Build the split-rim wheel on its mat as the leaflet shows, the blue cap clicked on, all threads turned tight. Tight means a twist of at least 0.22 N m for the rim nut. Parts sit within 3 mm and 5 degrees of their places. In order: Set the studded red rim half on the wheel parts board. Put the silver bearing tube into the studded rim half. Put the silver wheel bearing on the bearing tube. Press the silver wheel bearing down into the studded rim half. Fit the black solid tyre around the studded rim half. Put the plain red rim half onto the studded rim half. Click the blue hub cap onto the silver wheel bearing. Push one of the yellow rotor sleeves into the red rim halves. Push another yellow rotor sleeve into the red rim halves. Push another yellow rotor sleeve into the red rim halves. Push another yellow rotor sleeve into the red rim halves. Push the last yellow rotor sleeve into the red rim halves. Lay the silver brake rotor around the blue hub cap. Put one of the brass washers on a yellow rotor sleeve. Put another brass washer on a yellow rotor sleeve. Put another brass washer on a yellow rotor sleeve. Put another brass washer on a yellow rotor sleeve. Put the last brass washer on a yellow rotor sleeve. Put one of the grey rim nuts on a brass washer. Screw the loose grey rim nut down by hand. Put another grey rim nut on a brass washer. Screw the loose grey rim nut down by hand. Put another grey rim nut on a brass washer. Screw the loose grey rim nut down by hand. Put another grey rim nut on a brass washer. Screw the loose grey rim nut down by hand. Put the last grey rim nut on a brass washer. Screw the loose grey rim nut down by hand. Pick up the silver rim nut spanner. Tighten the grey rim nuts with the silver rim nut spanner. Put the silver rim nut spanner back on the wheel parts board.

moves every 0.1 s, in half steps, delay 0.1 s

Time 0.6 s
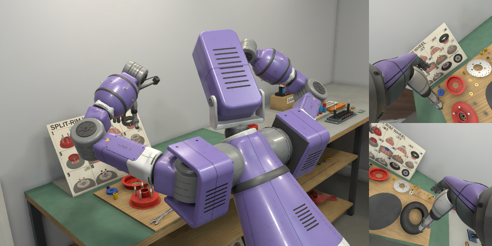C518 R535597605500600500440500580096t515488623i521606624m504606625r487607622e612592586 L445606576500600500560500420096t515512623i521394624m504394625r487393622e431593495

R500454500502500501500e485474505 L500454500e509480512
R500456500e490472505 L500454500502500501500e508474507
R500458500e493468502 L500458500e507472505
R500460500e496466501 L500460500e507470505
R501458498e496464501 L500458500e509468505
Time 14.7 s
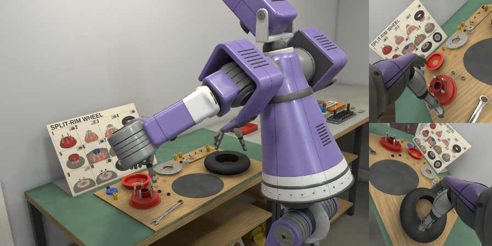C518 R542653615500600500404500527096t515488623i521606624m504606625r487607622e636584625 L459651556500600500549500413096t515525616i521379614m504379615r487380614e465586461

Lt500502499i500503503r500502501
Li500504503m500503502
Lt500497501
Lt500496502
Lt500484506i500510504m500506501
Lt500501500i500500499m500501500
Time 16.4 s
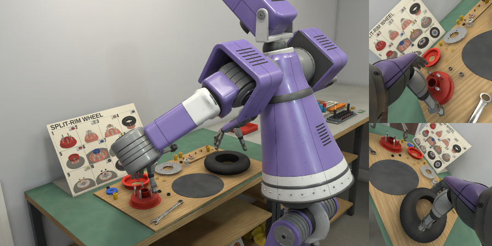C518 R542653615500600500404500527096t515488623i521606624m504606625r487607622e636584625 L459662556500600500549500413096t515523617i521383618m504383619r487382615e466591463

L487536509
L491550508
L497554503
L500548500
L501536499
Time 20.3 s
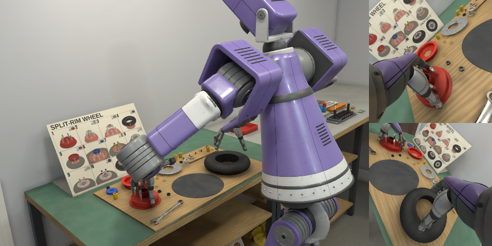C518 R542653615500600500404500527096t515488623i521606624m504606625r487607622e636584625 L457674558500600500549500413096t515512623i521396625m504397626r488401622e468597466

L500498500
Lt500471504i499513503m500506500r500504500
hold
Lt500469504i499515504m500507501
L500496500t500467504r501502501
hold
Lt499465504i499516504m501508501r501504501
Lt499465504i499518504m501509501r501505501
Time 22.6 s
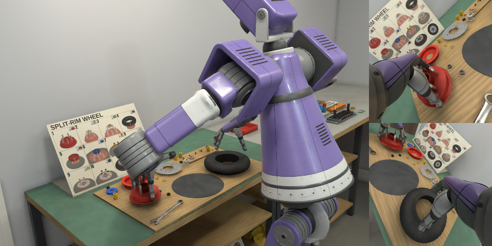C518 R542653615500600500404500527096t515488623i521606624m504606625r487607622e636584625 L459666558500600500547500412096t515509624i521396625m504396626r487400622e467594466

L583504546500524500500
L591506552500526500500
L596510553500528500500e506536551
L593510550500530500500e508532556
L594510552500530500500e510534558
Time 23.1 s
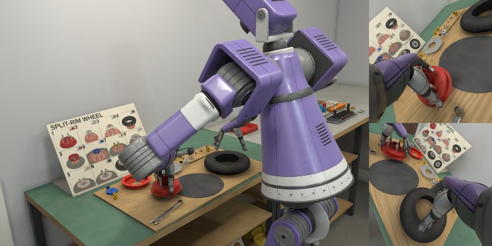C518 R542653615500600500404500527096t515488623i521606624m504606625r487607622e636584625 L481668571499600500525500403096t515509624i521396625m504396626r487400622e469603478

L593510550501528499500e515534560
L587508547501526499500e516530559
L573506541500522500500e516524553
L555508531500516500500e514518542
L533508518500510500500
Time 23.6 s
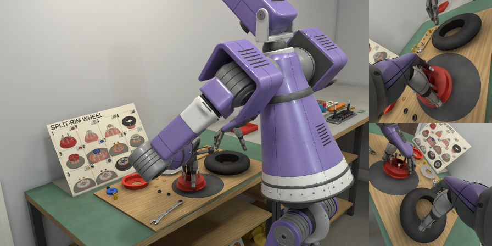C518 R542653615500600500404500527096t515488623i521606624m504606625r487607622e636584625 L504671583500600500502500400096t515509624i521396625m504396626r487400622e473611492

L515502508
R500500500
Lt499464503
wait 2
L499494499
hold
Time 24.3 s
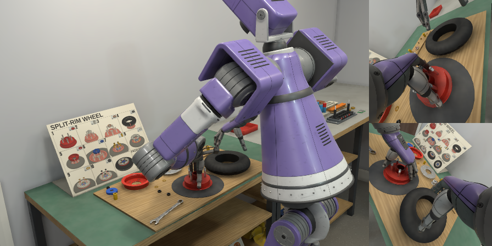C518 R542653615500600500404500527096t515488623i521606624m504606625r487607622e636584625 L507672585500600500499500400096t515510624i521396625m504396626r487400622e473612493

L499498499
L501504499
L501506499
L500506500
L500504500
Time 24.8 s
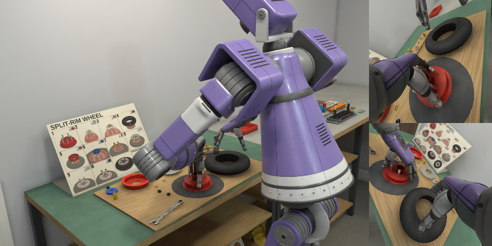C518 R542653615500600500404500527096t515488623i521606624m504606625r487607622e636584625 L507673585500600500499500400096t515510624i521396625m504396626r487400622e474612493

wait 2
L500502500t499482503i499509502m500506500r500503501
Lt501500500i500501500m500500501r500500501
Lt500501500i500499500m500499500r500499500
Lt500501500i500498500m500498500r500498500
Lt500501500i500498499m500498499r500498500
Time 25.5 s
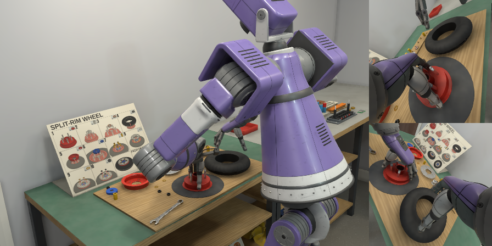C518 R542653615500600500404500527096t515488623i521606624m504606625r487607622e636584625 L507673585500600500499500400096t515512623i521395624m504395626r487399623e474612493

Lt500501500i500498499m500497499r500497500
Lt500509495i500491494m500492495r500489496
Lt500512493i500484491m500491495r500488494
Lt500508494i500490493r500490495
Lt500502498i500498498
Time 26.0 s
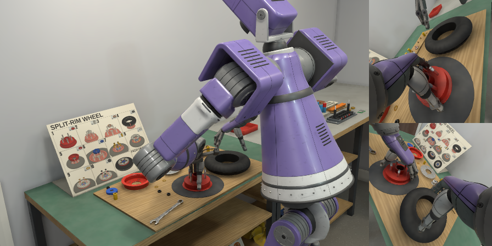C518 R542653615500600500404500527096t515488623i521606624m504606625r487607622e636584625 L507673585500600500499500400096t515522618i521383618m504386621r487387618e474612493

Lt501498501i500503502
hold
hold
Lt499500500
L500490500t499500500r500499499
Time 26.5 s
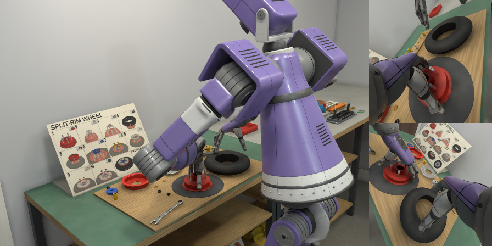C518 R542653615500600500404500527096t515488623i521606624m504606625r487607622e636584625 L507673585500600500499500400096t516521618i521385619m504384620r487385617e474612493

L500474500
L500458500
L500448500
L500444500
L500446500
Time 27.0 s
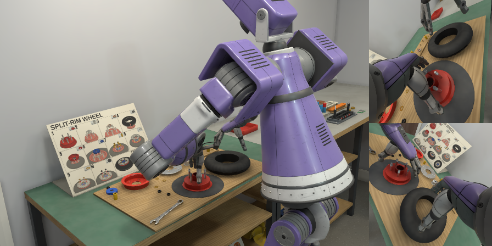C518 R542653615500600500404500527096t515488623i521606624m504606625r487607622e636584625 L507664584500600500499500400096t515521618i521385619m504384620r487384616e471609493

L500458500
L500480500
hold
hold
hold
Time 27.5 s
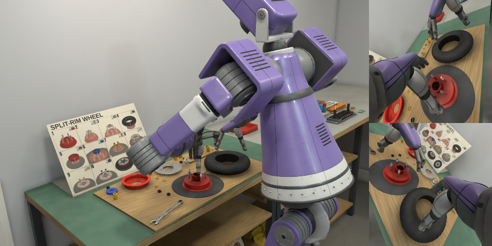C518 R542653615500600500404500527096t515488623i521606624m504606625r487607622e636584625 L507657584500600500499500400096t515521618i521385619m504384620r487384616e470607494

Lt500499501i499502501m500507501r501502501
Lt500497502i497504502m500532499r500519503
Lt500493504i495507504m501559481r501558492
Lt500492504i495508504m502560460r502571462
Lm503537461r502550451
Lr502519460
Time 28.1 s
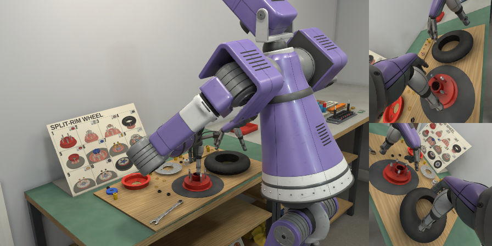C518 R542653615500600500404500527096t515488623i521606624m504606625r487607622e636584625 L507657585500600500499500400075t515514622i515393623m505453586r489457585e470607494

hold
Lm500502494r501501494
L500498503t500492502i500502501r500500497
L497490514t500487502i500508502
L492486529500498500500t500485500i500511501
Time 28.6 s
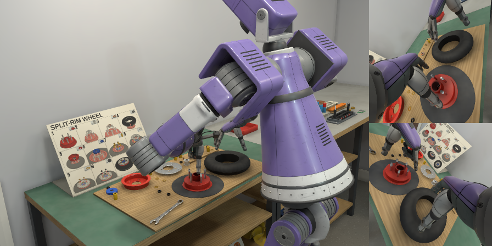C518 R542653615500600500404500527096t515488623i521606624m504606625r487607622e636584625 L506656586500600500499500400064t515506624i515397625m506457575r490460566e469607495

L485500557500496500500t500488497i500512501e502496550
L478520583500494500500t500491491i500511494
L475534597500492500500t501488484i500512488
L475536599500492500500t501491486i501512483
L475536602501492501500t501489490i501510487
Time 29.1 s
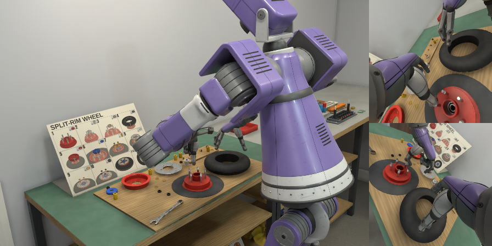C518 R542653615500600500404500527096t515488623i521606624m504606625r487607622e636584625 L501661606500600499504499400032t516486610i515419614m506457575r490459566e474608512

L473536604501492501500t500496496i501508494
L475536599501492501500t500497499i500503499
L476532592503494500500t500499499i500501499
L482524569503494500500t501492498i501507497m500500498r500500498
L487516548t500498500i500501500m500500499r500501500
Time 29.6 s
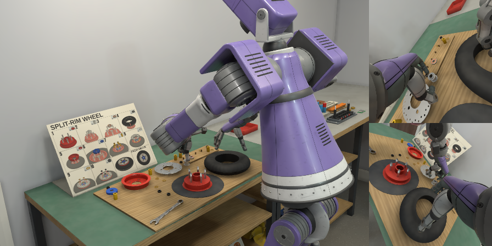C518 R542653615500600500404500527096t515488623i521606624m504606625r487607622e636584625 L495670631501600499510499401022t516479606i517427607m506457574r490459565e485607534

L493510525501498501500t501496499i501506499m500500498r500500499
Lt500502501i499497502m500500501r500500501
hold
hold
L517504501i500499500
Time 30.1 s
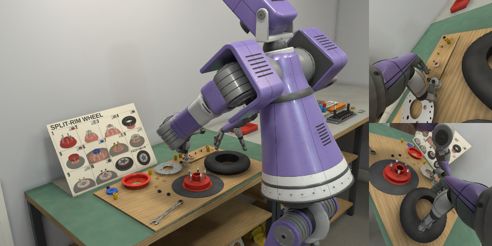C518 R542653615500600500404500527096t515488623i521606624m504606625r487607622e636584625 L494671634500600500511500401021t517478606i516427608m506457574r490460566e488606537

L537506504e510502507
L549506506
L551506505
L549512503
L544518503
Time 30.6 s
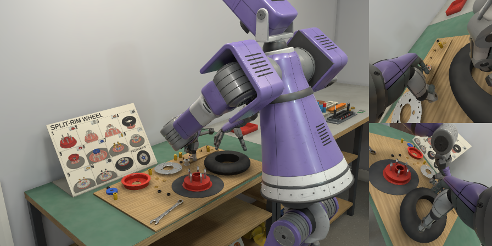C518 R542653615500600500404500527096t515488623i521606624m504606625r487607622e636584625 L505673635500600500511500401021t516478606i517427608m506457574r490460566e492608539

L527528502
L510534502
L503532500
L500522500
L499518499
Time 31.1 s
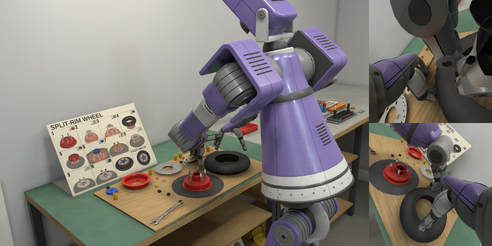C518 R542653615500600500404500527096t515488623i521606624m504606625r487607622e636584625 L509680636500600501511501401021t516478606i517428607m506457574r490460566e497610541

L499524499e504498507
Le503496506
hold
Li499497503
Li499496504
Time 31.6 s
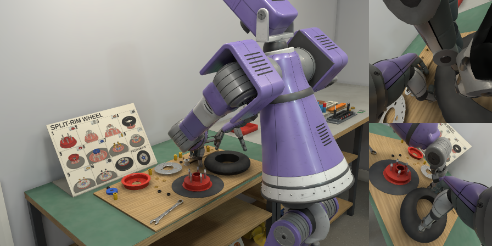C518 R542653614500600500404500527096t515488623i521606624m504606625r487607622e636584625 L509680636500600503511503401020t516478606i517430605m506457574r490460566e497610541

L499518493
L500506494i499495505
L499492496
L499480499i499496503
L497468500
L499462499i500501499
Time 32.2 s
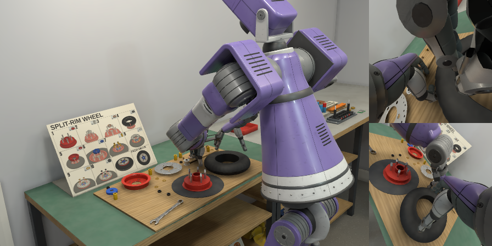C518 R542653615500600500404500527096t515488623i521606624m504606625r487607622e636584625 L509677636500600501511501401022t516478606i516425610m506457574r490460566e494609540

L494466497i501502498
L479478498
L462490497i500501499
L455500495i500501499
L455502493
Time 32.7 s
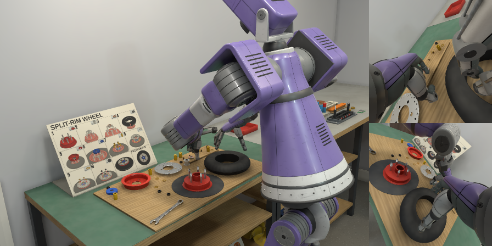C518 R542653615500600500404500527096t515488623i521606624m504606625r487607622e636584625 L503671635500600500511500401021t517478606i517427608m506457574r490460566e490607539

L455504493
L459506494
L472514496
L492518500
L500514500
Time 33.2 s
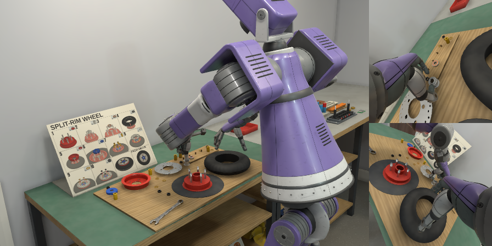C518 R542653615500600500404500527096t515488623i521606624m504606625r487607622e636584625 L494673633500600500511500401021t516478606i517428607m506457574r490460566e488606537

hold
L500502500
hold
Lt500498500i500503500
Lt501492500i501508500
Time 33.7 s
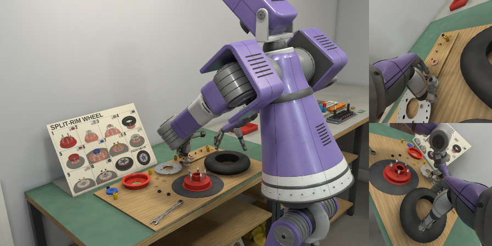C518 R542653615500600500404500527096t515488623i521606624m504606625r487607622e636584625 L494674633500600500511500401021t516478606i517428607m506457574r490460566e488606537

Lt501489500i501512500
Lt501490500i501510500
Lt500496500i500502500
Lt500504499i501502499m500500499
Lt500502498i501504497m500500497r500500497
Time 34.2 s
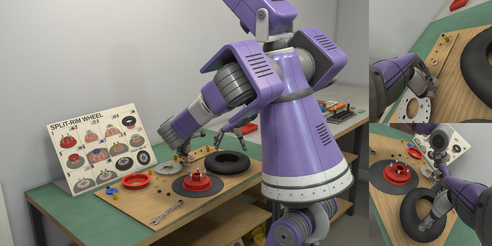C518 R542653615500600500404500527096t515488623i521606624m504606625r487607622e636584625 L494674633500600500511500401007t517469607i518436609m506457574r490460566e488606537

hold
L500496500i500503500m500500497r500500497
L501482499i500502500m500500497r500500497e487490498
L500466494t500498500m500500497
L505460470i500503499r500499498
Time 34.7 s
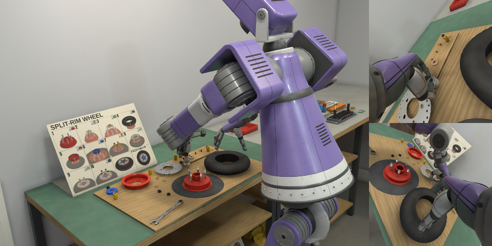C518 R542653615500600500404500527096t515488623i521606624m504606625r487607622e636584625 L494672633500600500511500401009t517472606i518439608m506457570r490460561e486605537

L512462440500498500500m500499498
L518464416
L521466405499498499500t500498499i501504498r500500499
L521468402499498499500t500497499i501505498m500500499r500499499
L521470402t500497498m500500498r500499498e465498421
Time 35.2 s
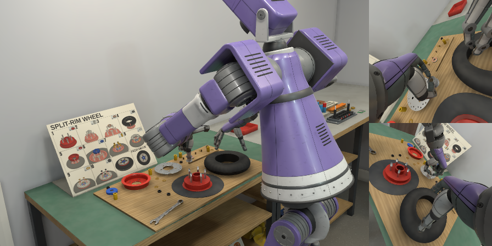C518 R542653615500600500404500527096t515488623i521606624m504606625r487607622e636584625 L498662615500600501513501401009t517471607i518439608m506456567r490459560e475607517

L522470400499498499500t500497498i501506497m500500497r500499498
L522470400r500499498
L521476407499498499500m500499498r500499498
L516484420
L511504449
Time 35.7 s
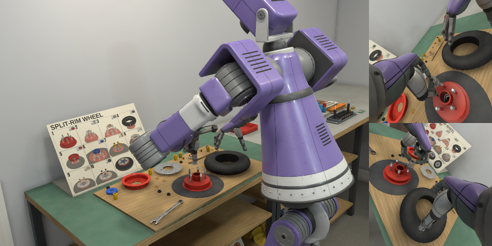C518 R542653615500600500404500527096t515488623i521606624m504606625r487607622e636584625 L503654590500600501515501401009t518470607i518438608m506455564r490457557e469607497

L505520476497500500500
L503518494
hold
L500502500
hold
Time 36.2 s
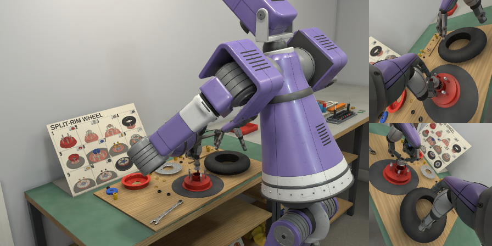C518 R542653615500600500404500527096t515488623i521606624m504606625r487607622e636584625 L504657585500600500515500401009t518470607i518438608m506455563r490457556e470607495

L500502500
L499510501
L499520501
L499524501
L499520501
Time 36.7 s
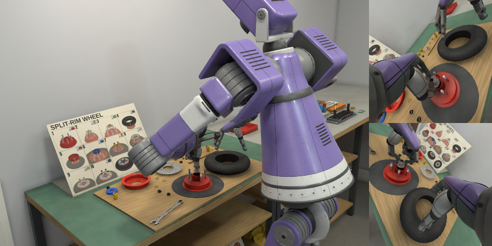C518 R542653615500600500404500527096t515488623i521606624m504606625r487607622e636584625 L504660585500600500515500401009t518470607i518438608m506455563r490457556e471609494

L500520500e501502499
L500522500e501502499
L500522500e504504499
L501522499
L500514500
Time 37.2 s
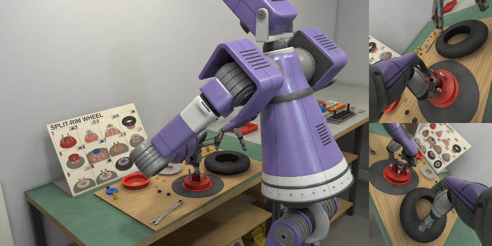C518 R542653615500600500404500527096t515488623i521606624m504606625r487607622e636584625 L504666585500600500515500401009t518470607i518438608m506455563r490457556e472610494

hold
Lt498497498m500500499
hold
hold
Ri499500500m500493500r500499500
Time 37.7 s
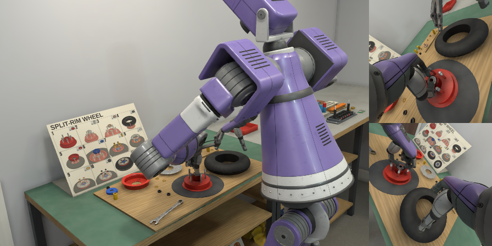C518 R542653615500600500404500527096t515488623i521606624m504606625r487607622e636584625 L504667585500600500515500401007t516470607i518440608m506455563r490457556e472610494

Ri497500500m500467494r500480501 Lt502496498i501506498
Ri495500500m501444473r501448487 Lt502497499i500502500
Ri495500500m502449457r502437457
Rm502472460r502457447 Lt500497499
Rm501492478r502485460 Lt500498500
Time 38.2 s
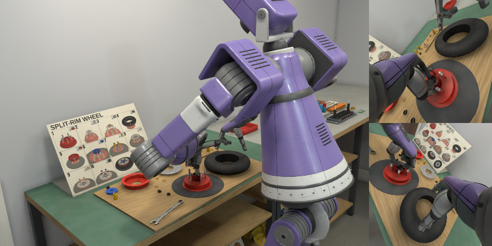C518 R542653615500600500404500527072t515488623i515605624m506545585r489541584e636584625 L504667585500600500515500401000t518465604i519445606m506455562r490457556e472610494

Rm501497492r501498486 Lt500498500
Rm500499495r500500495
Rm500500496r500501497 Lt500499500
Lt499502502i499495502m500502512r501504508
hold
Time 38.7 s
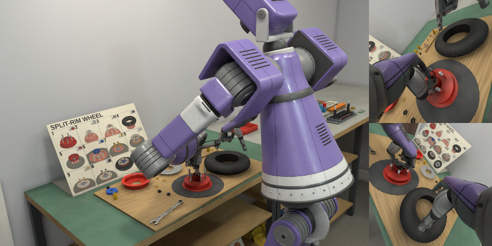C518 R542653615500600500404500527072t515488623i515605624m506544575r490540566e636584625 L504667585500600500515500401000t518463605i519444606m506456565r490458558e472610494

Lr500503507
Lm500500502r499499504
R497496503t500504501i500490502 Lt500505500i499496500m500499501
R488488511500496500500t500510501i500484501 Lt500510500i499491500
R474488524500492500500t500511501i500484497 Lt500511502i499490500
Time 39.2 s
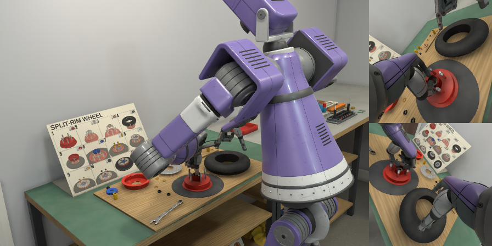C518 R541652616500600500404500526063t515492624i515596625m506544575r490541566e635583626 L504667585500600500515500401008t517469606i518437608m506456574r490459566e472610494

R452508542500488500500t500512500i500488491
R435528557500484500500t500510495i501489483 L500494500t500504500
R427538565500480500500t500512488i501490486 L499476499
R424538568500480500500t500512484i501490492e421516521 L489460491
R424536568501480501500t500510487i500497498 L472458469500498500500
